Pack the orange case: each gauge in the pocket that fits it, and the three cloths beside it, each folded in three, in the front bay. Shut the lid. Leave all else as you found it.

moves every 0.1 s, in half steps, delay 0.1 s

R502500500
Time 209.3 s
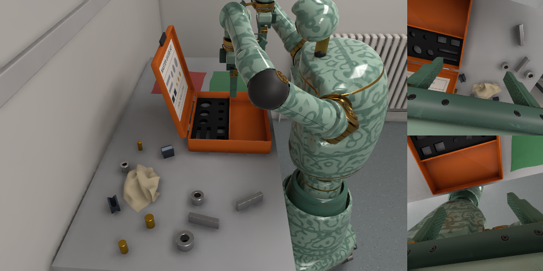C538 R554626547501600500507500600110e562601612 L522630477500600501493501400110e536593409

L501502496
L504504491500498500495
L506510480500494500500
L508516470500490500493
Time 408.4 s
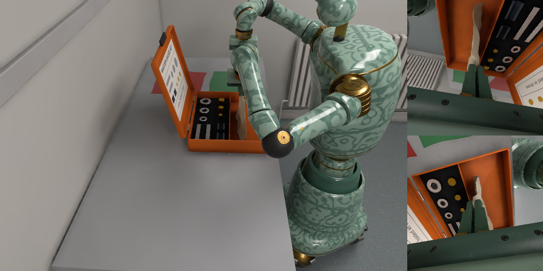C538 R539657562500600500600500491002e568613628 L534657509504588547400500509002e551649427

R522506500 L524504499
R522506498 L522506498
R522506498 L522506498
R522508500e499512504 L522506498
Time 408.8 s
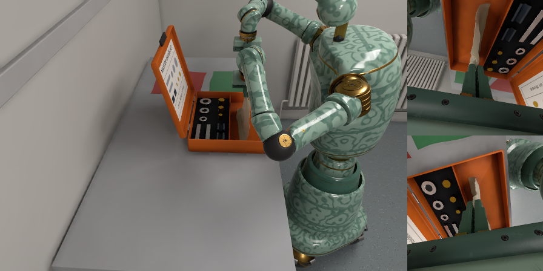C538 R543659562500600500600500491002e569614629 L538659509504588547400500509002e553650426

R520510500e499512504 L522508500
R518512498e499512506 L518512500
R516514499e498510502 L516514499
R514516499e499512504 L516516497
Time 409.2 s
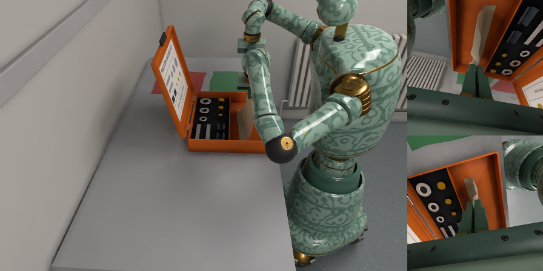C538 R547661562500600500600500491002e568616630 L543661509504588547400500509002e554652424

R514518499e498510500 L514518499
R514518499e499512504 L514518499
R514518499e498512502 L514518499
R512518500e498512502 L512518500
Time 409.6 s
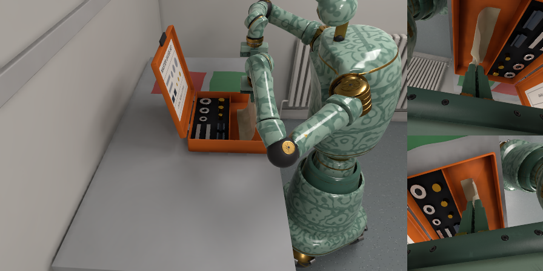C538 R550665562500600500600500491002e568618631 L546665508504588547400500509002e555655423

R514518499e498512502 L514518499
R514518499e498512502 L514518499
R512518500e498514502 L514516499
R512518500 L514518497
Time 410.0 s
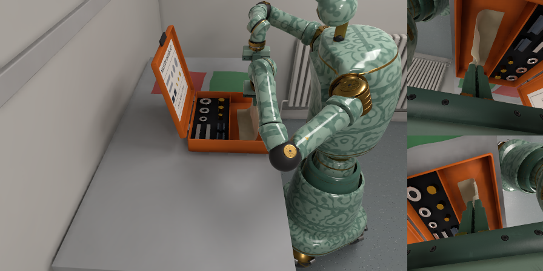C538 R553669561500600500600500491002e568621632 L548669508504588547400500509002e557657422

R514518499 L512518498
R514518499 L512518500
R512518500 L512516500
R510514500 L512514500
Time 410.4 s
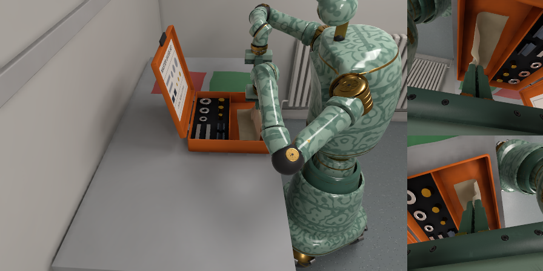C538 R555673561500600500600499491002e568624632 L550673508504588547400500509002e559660421

R508510498 L510512498
R506508499 L506508499
R506506499 L504504499
hold
